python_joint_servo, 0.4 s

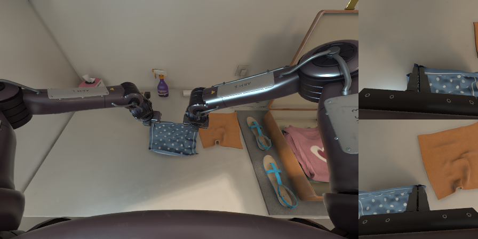R joints 103 16 -127 97 -54 -15 -2, 541 -79 149, 40 -6 -92, -14 -99 0, 1. L joints 92 36 -113 96 -52 -19 139, 572 139 149, 40 -6 -92, -14 -99 1, 2. Torso joints 801. Base. Head 0 52. Camera 133 1 725, 62 0 -79, 0 -100 0
right.servo_j([1.799, 0.271, -2.224, 1.696, -0.946, -0.266, -0.027])
right.gripper.move(0.001)
left.servo_j([1.602, 0.629, -1.971, 1.672, -0.914, -0.331, 2.418])
left.gripper.move(0.002)
torso.move(0.801)
base.move(0.000, 0.000, 0.000)
head.move(0.001, 0.902)

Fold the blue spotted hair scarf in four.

right.servo_j([1.756, 0.290, -2.195, 1.667, -0.953, -0.300, -0.071])
right.gripper.move(0.000)
left.servo_j([1.589, 0.615, -1.977, 1.642, -0.891, -0.334, 2.402])
left.gripper.move(0.000)
head.move(0.003, 0.902)
